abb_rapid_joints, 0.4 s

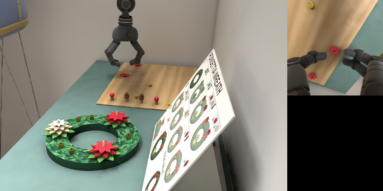R joints 96 9 -111 109 -69 0 -12, 603 113 62, -1 0 -100, -93 -37 1, 43, tips 0 -34 158, 15 32 160, -15 32 160. Torso joints 760. Base. Camera 798 -1171 476, -8 92 -40, 99 10 3
MoveAbsJ [96.4,8.5,-110.9,109.0,-69.4,0.1,-12.3], vmax, fine, tool0;
g_MoveTo 43.1;
Set_thumb [0.0,-33.6,158.3];
Set_index [15.2,32.1,160.0];
Set_middle [-15.2,31.9,160.0];
Set_torso [760.0];
Set_base [0.0,0.0,0.0];

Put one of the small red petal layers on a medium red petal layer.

MoveAbsJ [95.5,7.6,-112.1,107.9,-67.9,-1.2,-12.6], vmax, fine, tool0;
g_MoveTo 43.4;
Set_thumb [0.0,-33.5,158.3];
Set_index [15.2,32.2,159.9];
Set_middle [-15.2,31.6,159.9];
Set_torso [757.2];
Set_base [0.0,0.1,0.0];
